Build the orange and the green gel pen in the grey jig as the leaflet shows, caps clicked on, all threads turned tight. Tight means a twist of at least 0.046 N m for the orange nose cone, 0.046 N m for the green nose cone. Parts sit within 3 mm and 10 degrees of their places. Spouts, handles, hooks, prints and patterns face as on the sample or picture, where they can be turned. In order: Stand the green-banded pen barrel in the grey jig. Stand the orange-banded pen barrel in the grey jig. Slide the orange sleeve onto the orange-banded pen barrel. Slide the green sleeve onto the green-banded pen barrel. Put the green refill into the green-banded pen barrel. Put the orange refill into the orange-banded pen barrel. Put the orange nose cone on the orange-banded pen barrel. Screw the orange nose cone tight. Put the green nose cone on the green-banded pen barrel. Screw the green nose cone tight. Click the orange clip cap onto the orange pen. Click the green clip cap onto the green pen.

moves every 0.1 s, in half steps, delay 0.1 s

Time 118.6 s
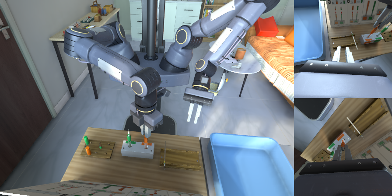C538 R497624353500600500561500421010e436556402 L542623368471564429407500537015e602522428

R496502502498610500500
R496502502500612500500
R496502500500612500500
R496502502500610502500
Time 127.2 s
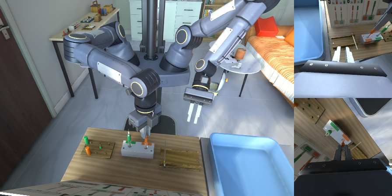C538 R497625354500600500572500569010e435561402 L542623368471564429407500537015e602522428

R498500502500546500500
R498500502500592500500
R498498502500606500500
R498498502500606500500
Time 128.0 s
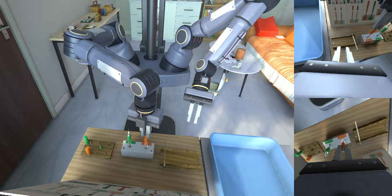C538 R497625354501600500588500452010e435557402 L542623368471564429407500537015e602522428

R496500502500606500500
R496498502498608500500
R496498502500606502500
R498498502500610502500
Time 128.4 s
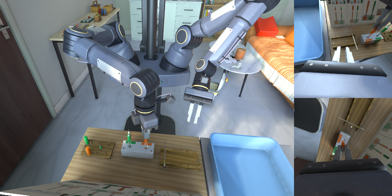C538 R497625354501600500536499407010e436556402 L542623368471564429407500537015e602522428

R498498502500610502500
R498498502500606500500
R496498502500608500500
R498498502500606502500
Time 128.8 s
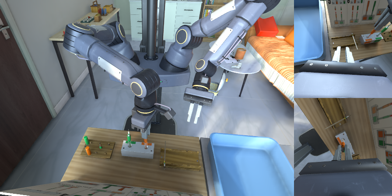C538 R497625354501600500446501416010e437552403 L542623368471564429407500537015e602522428

R498498502500608502500
R496498502500606500500
R496498502500606500500
R498498502500606502500
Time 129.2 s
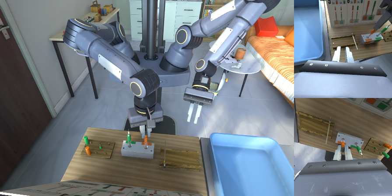C538 R497625354501600500402501482010e438549404 L542623368471564429407500537015e602522428

R498498502500606502500
R498498502500608502500
R498498502500608502500
R498498502500610502500
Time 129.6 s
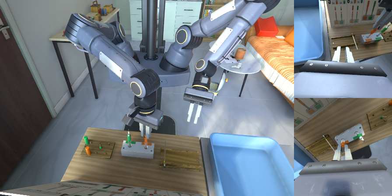C538 R497625353501600500419500559010e441545405 L542623368471564429407500537015e602522428

R496498502500608500500
R496498502500608500500
R498498504500606502500
R498498502500608502500
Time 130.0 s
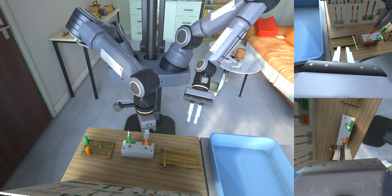C538 R497625354501600500488500599010e443542406 L542623368471564429407500537015e602522428

R498498502500608500500
R496498502500600500500
R498498502500560502500
R498498502500520502500
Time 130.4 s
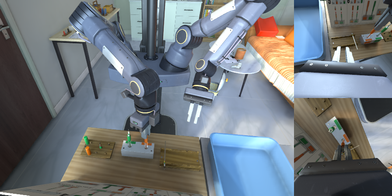C538 R497625354501600500559500581010e447538407 L542623368471564429407500537015e602522428

hold
hold
R496498502500498500508
hold
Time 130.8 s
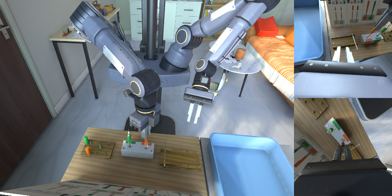C538 R497625354500600500562500578010e447537408 L542623368471564429407500537015e602522428

hold
hold
hold
hold
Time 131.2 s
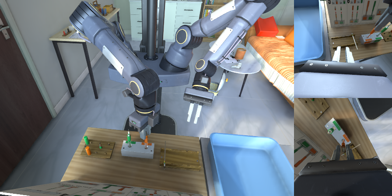C538 R496625354500600500562500578018e447537408 L542623368471564429407500537015e602522428

R500500502500498500500
R500500502500486500500
R498502502500468500500
R498500502500436500500
R498500502500408500500
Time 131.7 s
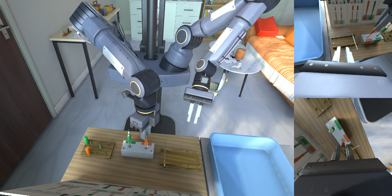C538 R497626353500600500552500585018e447538407 L542623368471564429407500537015e602522428

R498500502500396500500
R498500504500394500500
R498498502498396500500
R500498502498396500500
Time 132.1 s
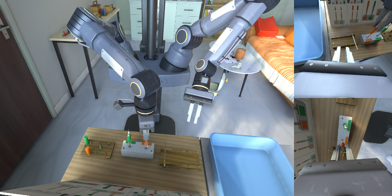C538 R496626354500600500480500598018e444542406 L542623368471564429407500537015e602522428

R500498502500394500500
R498498502500394500500
R498498502500394500500
R498500502500394500500
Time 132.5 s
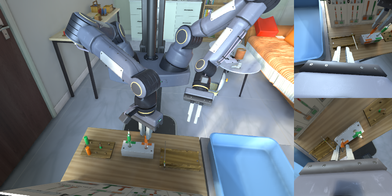C538 R497626354500600500416500554018e441545405 L542623368471564429407500537015e602522428

R498500502500396500500
R498498502500394500500
R500498502500396500500
R500498502500396500500
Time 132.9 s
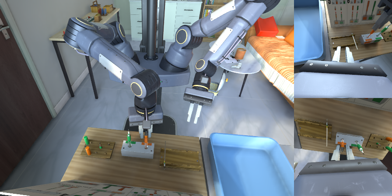C538 R496626354500600500403500477018e439549404 L542623368471564429407500537015e602522428

R498500502500394500500
R498500502500396500500e490522496
R498498502500396500500
R498498502500394500500
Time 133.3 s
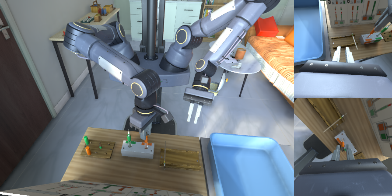C538 R497626353500600500440500420018e437552403 L542623368471564429407500537015e602522428

R500498502500394500500
R500498502500394500500
R498498502500394500500
R498500502500396500500
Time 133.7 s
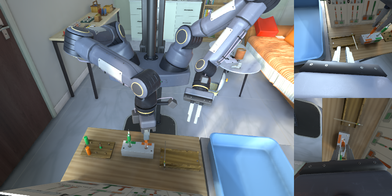C538 R497626354500600500517500402018e436555402 L542623368471564429407500537015e602522428

R498500504500394500500
R498498502500396500500
R500498502500396500500
R500498502500396500500
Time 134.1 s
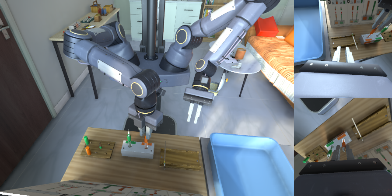C538 R496626354500600500583500444018e435557402 L542623368471564429407500537015e602522428

R498498502500396500500
R498498502500396500500
R498500502500392500500
R498500502500400500500
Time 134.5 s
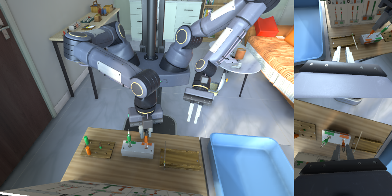C538 R497626354500600500598500519018e435559402 L542623368471564429407500537015e602522428

R498498502500438500500e498516498
hold
hold
R500498502500500500500
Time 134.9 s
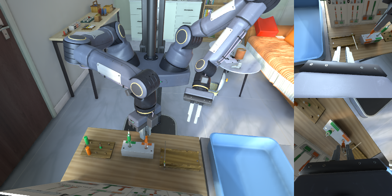C538 R496626354500600500571500570018e434562402 L542623368471564429407500537015e602522428

hold
hold
R498500502500500500490
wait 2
R500498502
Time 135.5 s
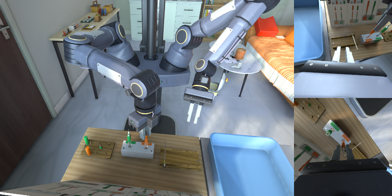C538 R496626354500600500571500570018e435562402 L542623368471564429407500537015e602522428

hold
hold
hold
R498498502498500500497
hold
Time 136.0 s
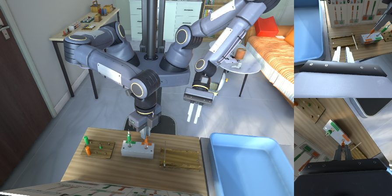C538 R497626354500600500571500570010e435562401 L542623368471564429407500537015e602522428

hold
hold
R500498502500546500500
R500498502500590500500
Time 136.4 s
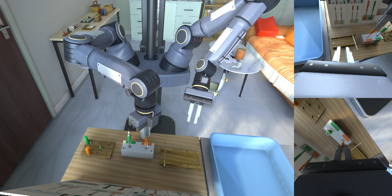C538 R496626354500600500574500567010e435562402 L542623368471564429407500537015e602522428

R498498502500606500500
R498498502500608498500
R498498500498606498500
R498498500498608500500
